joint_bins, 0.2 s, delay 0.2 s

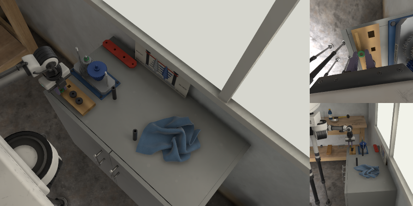R joints -114 81 97 124 -78 -90 79, 489 310 45, 0 1 -100, 100 2 0, 21. Torso joints 661. Base. Camera 292 -294 1081, 37 25 -90, 67 -73 7

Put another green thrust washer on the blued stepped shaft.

145 133 115 123 117 120 117 0 128 128 128 128
